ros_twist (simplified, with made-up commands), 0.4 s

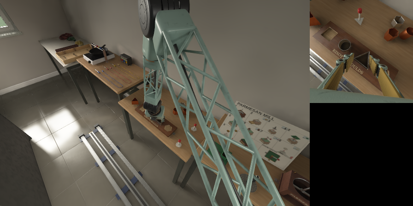R 712 372 47, 42 -1 -91, -1 -100 0, 64. Base. Head 14 45. Camera 59 230 889, 69 18 -70, 25 -97 0

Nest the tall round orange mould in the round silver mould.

twist: {linear: {x: 0.000, y: 0.000, z: 0.005}, angular: {x: 0.00, y: 0.00, z: 0.00}}
gripper: {position: 0.079}
cmd_vel: {linear: {x: 0.000, y: 0.000}, angular: {z: 0.000}}
head: {pan: 0.00, tilt: 0.00}
